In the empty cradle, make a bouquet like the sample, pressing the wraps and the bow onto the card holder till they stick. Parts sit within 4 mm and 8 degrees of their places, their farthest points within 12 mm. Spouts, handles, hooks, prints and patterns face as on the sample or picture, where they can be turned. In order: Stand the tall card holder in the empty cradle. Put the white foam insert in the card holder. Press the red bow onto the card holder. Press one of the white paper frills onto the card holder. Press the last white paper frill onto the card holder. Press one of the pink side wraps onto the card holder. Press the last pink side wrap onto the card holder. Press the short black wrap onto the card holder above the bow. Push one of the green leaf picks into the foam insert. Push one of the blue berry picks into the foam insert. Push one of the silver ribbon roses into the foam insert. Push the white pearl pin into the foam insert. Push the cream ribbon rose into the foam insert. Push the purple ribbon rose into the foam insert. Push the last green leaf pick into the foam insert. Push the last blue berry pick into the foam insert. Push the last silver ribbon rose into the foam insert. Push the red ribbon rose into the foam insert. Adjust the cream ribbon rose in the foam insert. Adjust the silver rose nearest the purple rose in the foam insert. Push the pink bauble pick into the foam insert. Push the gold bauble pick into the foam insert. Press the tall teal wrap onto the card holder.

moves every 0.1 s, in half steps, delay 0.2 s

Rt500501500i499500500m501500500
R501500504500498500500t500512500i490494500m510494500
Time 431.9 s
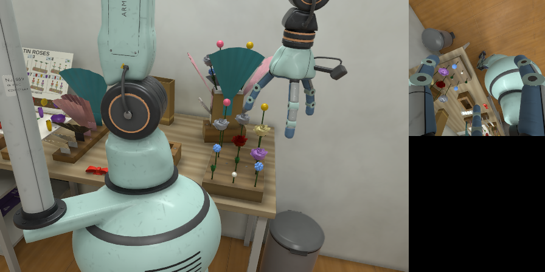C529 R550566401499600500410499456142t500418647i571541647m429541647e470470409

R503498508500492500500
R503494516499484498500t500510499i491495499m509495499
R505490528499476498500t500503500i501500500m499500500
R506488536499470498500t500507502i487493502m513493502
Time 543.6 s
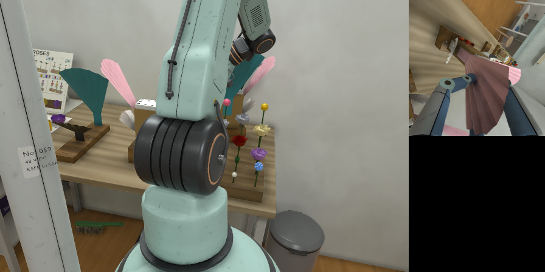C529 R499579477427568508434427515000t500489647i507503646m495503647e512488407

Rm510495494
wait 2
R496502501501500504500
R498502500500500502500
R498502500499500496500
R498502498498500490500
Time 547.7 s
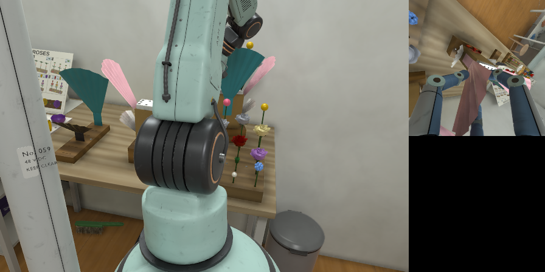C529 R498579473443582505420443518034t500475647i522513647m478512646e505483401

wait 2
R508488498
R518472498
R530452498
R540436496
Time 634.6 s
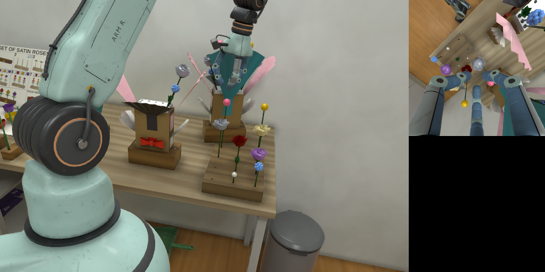C529 R528575471486599498486500599024t500479646i517510646m482510646e478490412

R526594449503492492500
R519592445503492492500
R512590440501492493500
R507590438501490493500
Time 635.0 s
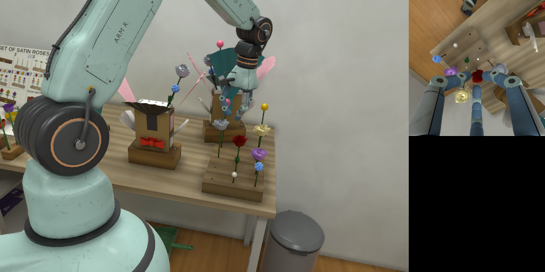C529 R534596461492600500478499598024t500479646i517510646m482510646e481491411

R502588438500492491500
R499582440498492492500
R496570448499494494500
R495562460500496496500
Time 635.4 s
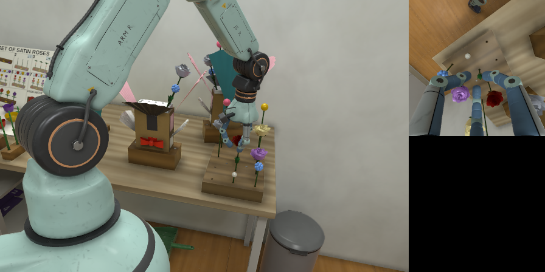C529 R535615447497600500472499596024t500479646i517510646m482510646e485492411

R496556475
R497550490
R500538500
R498526501
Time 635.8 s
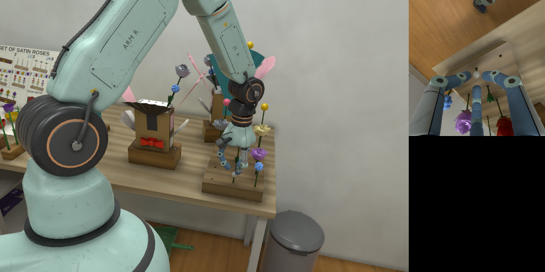C529 R535629440499600500469500595024t500479646i517510646m482510646e490496412

R500512500
hold
hold
hold
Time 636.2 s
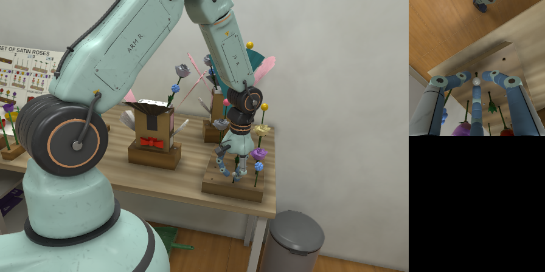C529 R535634440499600499469500595024t500479646i517510646m482510646e492499415

Rt500505500i496498500m508495500
hold
Rt500505500m504498500
Rt500505500i496498500m501500500
Rt500505500i496498500
Rt500501500i498499500
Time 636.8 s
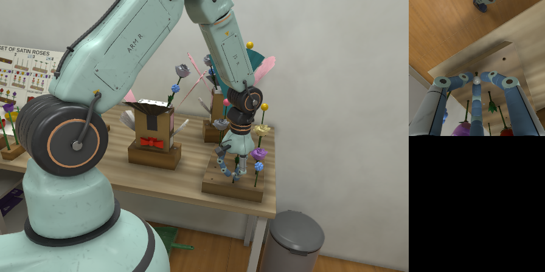C529 R535634440500600500469500595015t500484647i514508646m487507647e492499415

Rt500505497i493496496m509494495
Rt500511493i486491491m516490490
hold
hold
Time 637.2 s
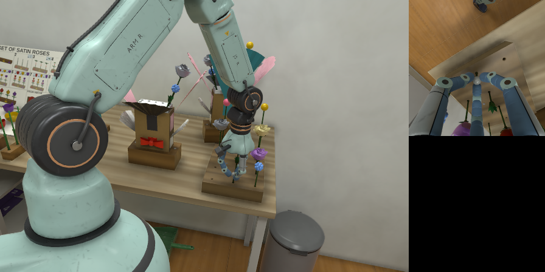C529 R535634440500600500469500595013t500485647i512508647m487508647e492499415

hold
Rt500511495
Rm515492491
Rt500512494i486492491m516491491
hold
R500494500i485491490m516491490
R500482500t500513493
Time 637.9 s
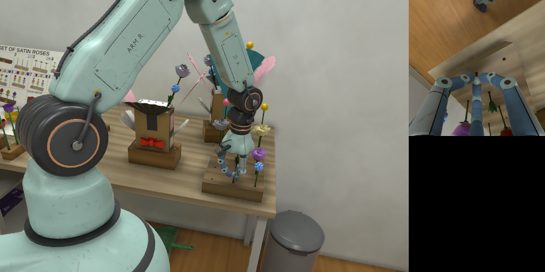C529 R535634440500600500469500595010t500486646i511507646m489506646e492499415

R500466500m517490489
R500450500i484491490
R495438503t500514493m518490489
R487434509
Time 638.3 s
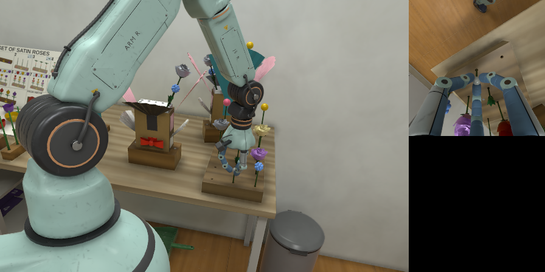C529 R535628440500600500469500595010t500486646i511507646m489506646e491497413

R477426516i483490489
R468416521t500515492m519489488
R460410523503500501500
R453410522
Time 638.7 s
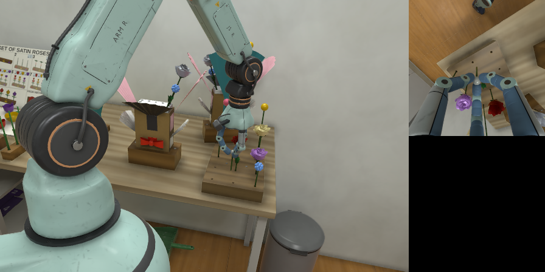C529 R531613442500600500469500595010t500487646i511507646m489506646e483489408

R447410520
R446412518502498499500
R444414517
R441416516501500502500
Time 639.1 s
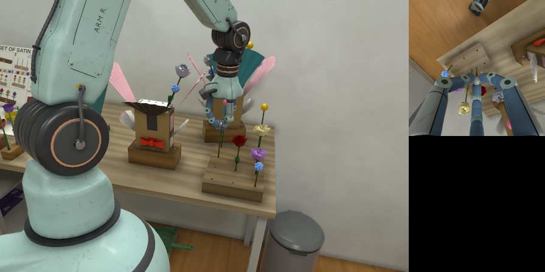C529 R521593447500600501469499595010t500487646i511507646m489506646e469480401

R440416519503502501500
R439420522
R435426526503500501500
R433432536
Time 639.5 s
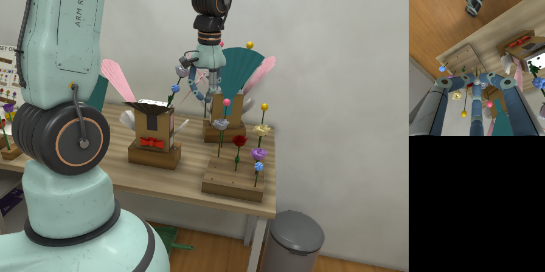C529 R508574451501600503469498595010t500487646i511507646m489506646e456474391

R431446546503500501500
R432468557504500500500
R430492560504500500500
R425516560504500500500
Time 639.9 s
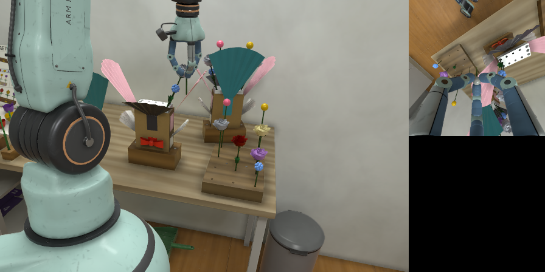C529 R495562458502600504469496595010t500487646i511507646m489506646e449472386

R427536555506500499500
R431552544
R442558532505500502500
R461552520
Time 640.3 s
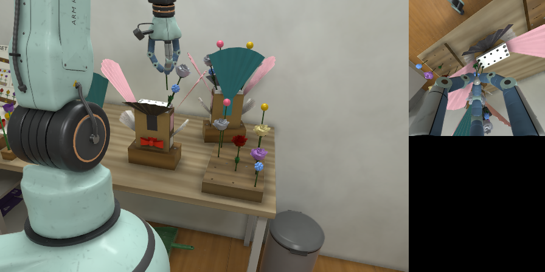C529 R477565472504600508469494595010t500487646i511507646m489506646e448473389

R477540512
R488528506
R495518503
R498512501
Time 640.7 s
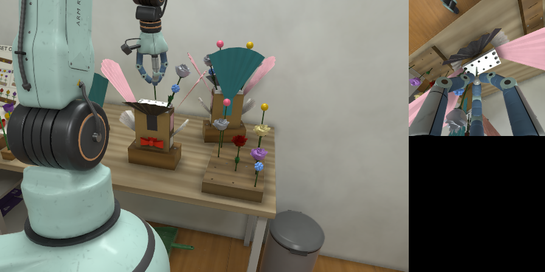C529 R469575476503600509469492595010t500487646i511507646m489506646e447475394

hold
hold
hold
hold
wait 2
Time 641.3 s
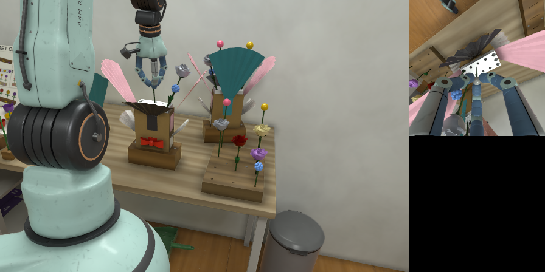C529 R469578476503599510469492595010t500487646i511507646m489506646e447475395

R492502497500498500500
R487504496
R491506496
R497506499
R501508502
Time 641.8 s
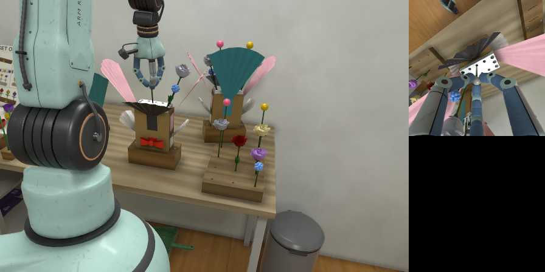C529 R467578476503599510468492594010t500487646i511507646m489506646e447475395

R501512502
R501514502
R499514503
R499520503
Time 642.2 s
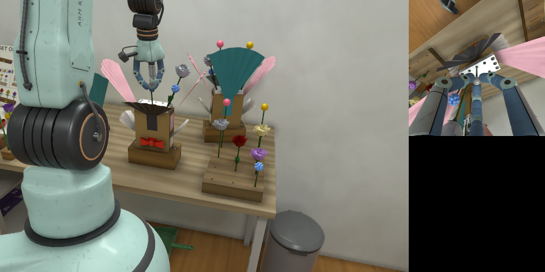C529 R467580476503599510468492594010t500487646i511507646m489506646e447475396

R501528502
R502532504i482489488m518488488
R502532504
R500530504
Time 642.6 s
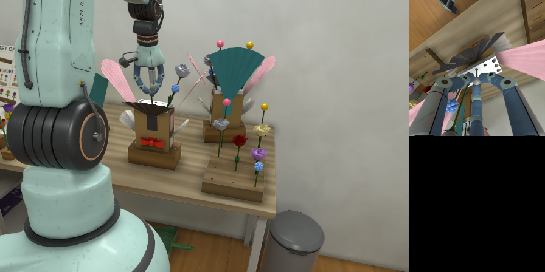C529 R467585476503599510468492594010t500487646i511507646m489506646e448476398

R499526503
R501518502
R500512500
hold
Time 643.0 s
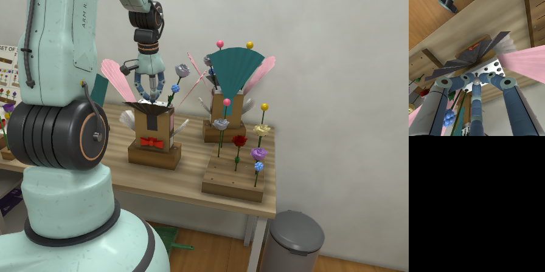C529 R467590477503599510468492594010t500487646i511507645m489506646e448478402

hold
hold
R500510500t499519489i478487484m523486484
R501512502i477486483m524486483
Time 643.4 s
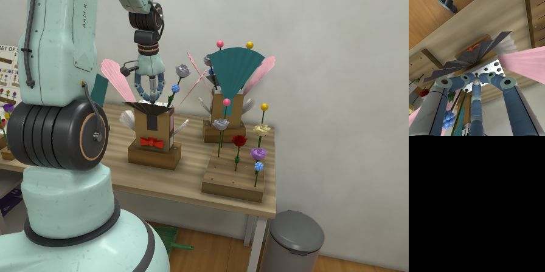C529 R467590477503599510468491594010t500487646i511506645m489506646e448478402

R501512502t499520489
hold
hold
R498514501
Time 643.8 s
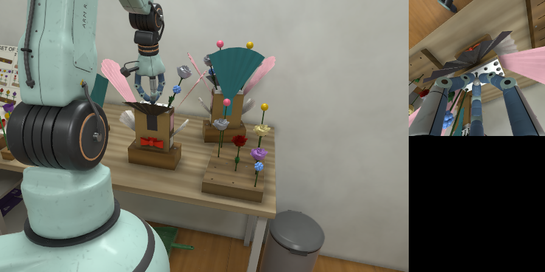C529 R467591477503599510468491594009t500487646i511506645m489506646e448478402

R498516501
R499518503
R501512502t499515491i484490488m519489486
R500504500
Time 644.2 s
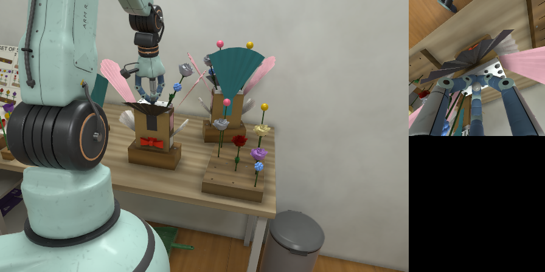C529 R467592477503599510468491594000t500492644i506503642m493503643e449478403

hold
hold
hold
hold
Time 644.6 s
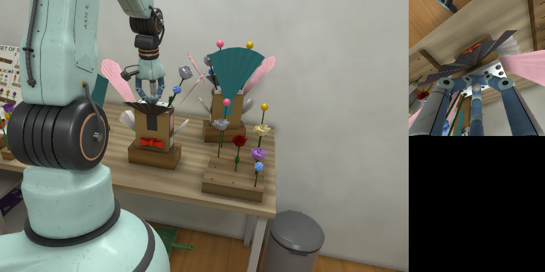C529 R467594477503599510468492594000t500492644i505503642m493503643e449479404

hold
hold
Rt499515491i485490489m518489487
hold
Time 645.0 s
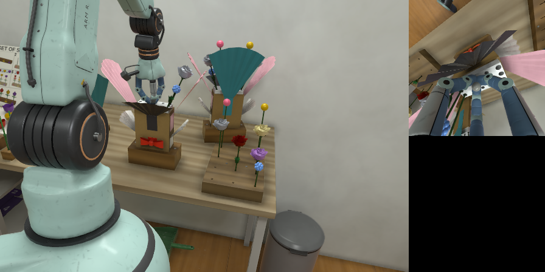C529 R467594477503599510468492594000t500492644i505503642m493503643e449479404

hold
hold
hold
Rt499514491i485491489
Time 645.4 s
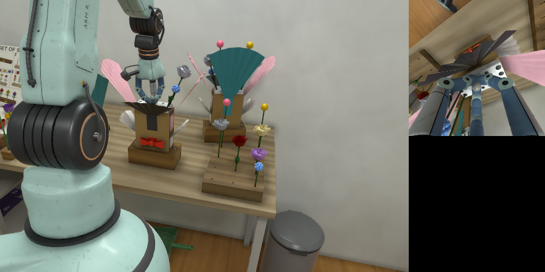C529 R467594477503599510468492594000t500492644i506503642m493503643e449479404

Rt500507496i493495495m509495494
Rt500499500i500500501m500500501
Rt500498500i502501500m498501500
Rt500496500i503502500m496502500
Ri503502499
hold
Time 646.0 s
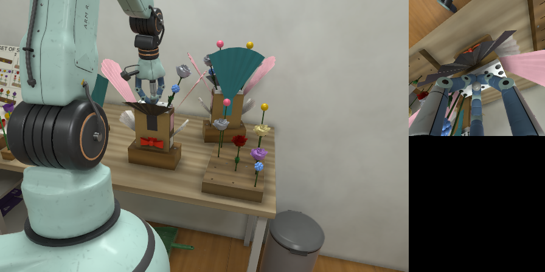C529 R467594477503599510468492594002t500490644i507504643m492504644e449479404

Rt500497501i504502502m496503501
Rt500495502i505503503m495503502
Rt500495502i505503503m495503502
Ri504503502m497503502
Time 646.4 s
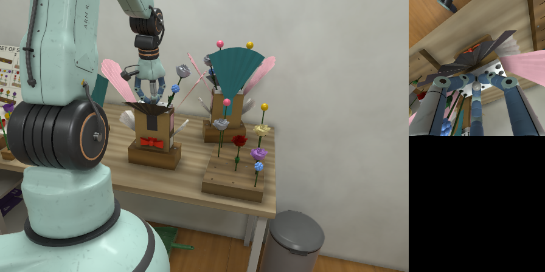C529 R467594477503599510468492594011t500486644i511506644m488506644e449479404

Rt500498501i503502501m498502501
Ri502501501
Rt500498500i502501500m498501500
R499492498t500486500i512507500m488507500
R499480498t500482500i516509500m484509500
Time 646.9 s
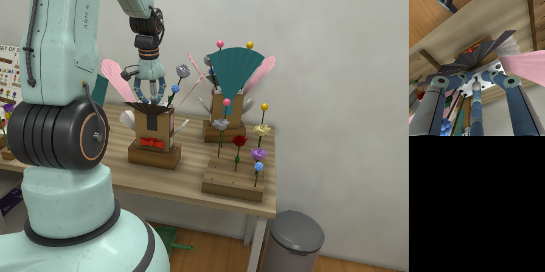C529 R467594477503599510468492594021t500481646i516509646m484509646e449479404

R500464496t500485500
R499450494
R504438500502500499500
R512434510505498497500
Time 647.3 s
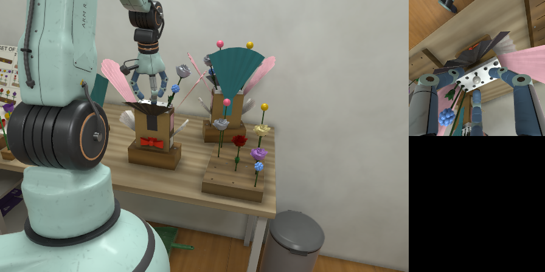C529 R467588477503599510468491594055t500464647i530517646m469518646e448478401

R523428520510496497500
R536420527513494495500
R547414526516494492500
R556414521516494492500
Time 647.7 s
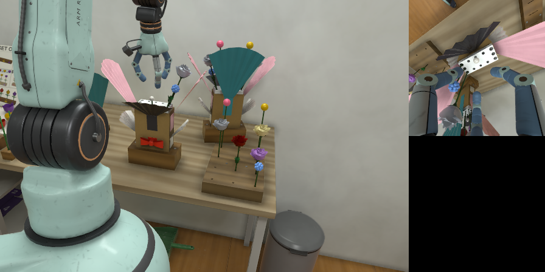C529 R471573480504599516466487593058t500463646i532518646m468519646e447475394

R562418511513496491500
R569428499510496488500
R577446483506498490500
R584466471500500491500
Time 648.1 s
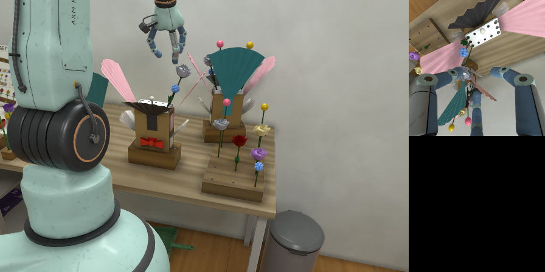C529 R482556483508596525462480590058t500463646i532518646m468519646e447473389

R590488465495504494500
R595514465487506497500
R595532474485506501500
R596544485486504503500
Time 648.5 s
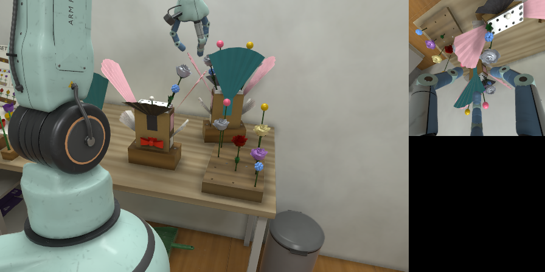C529 R502548477514596525461482590058t500463646i532518646m468519646e449473387

R593552493487504505500
R589558495487504505500
R587562499489504505500
R582566499489504505500
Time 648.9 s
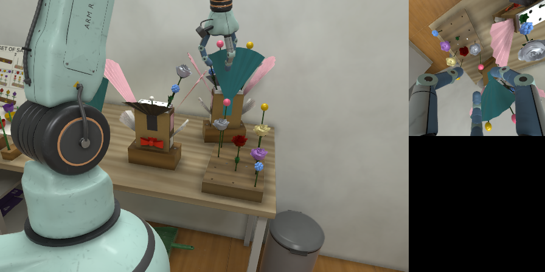C529 R523559473511598514464491593058t500463646i532518646m468519646e460477398

R580572498489504505500
R577574497492502506500
R572576492492502506500
R567580491494502505500
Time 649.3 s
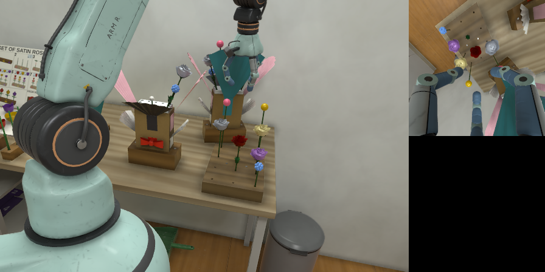C529 R541574473506600505467497594058t500463646i532518646m468519646e476487409

R560580490494502505500
R548574489496502504500
R532562493496502502500
R515556495
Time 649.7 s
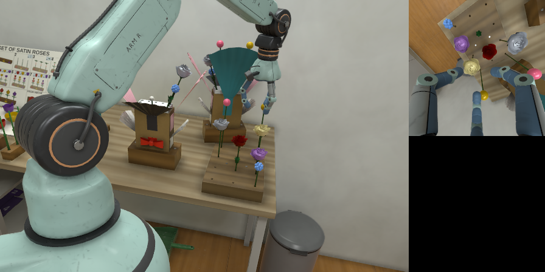C529 R555591470500600500468500595058t500463646i532518646m468519646e491499416

R505552497
R502552499
R500544500
R500530500
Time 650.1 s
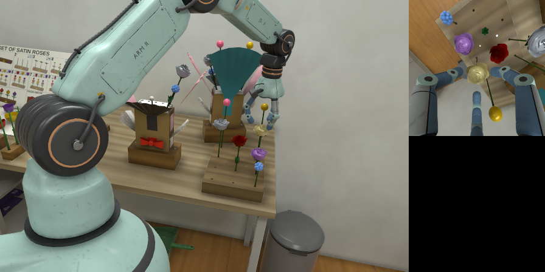C529 R558602469500600499469501595058t500463646i532518646m468519646e496506419

R500516500
R500506500
hold
hold
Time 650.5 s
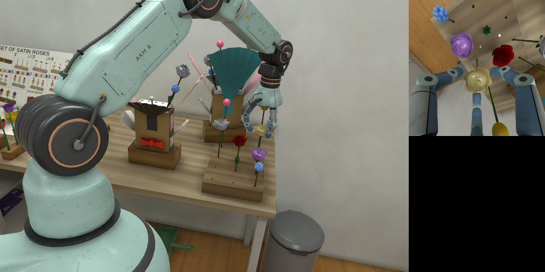C529 R558609469500600499469501595058t500463646i532518646m468519646e498509420

Rt500501500i499500500m501500500
Rt500512500i490494500m510494500
hold
Rt500512500i490494500m510494500
Rt500499499i500500499m500500499
hold
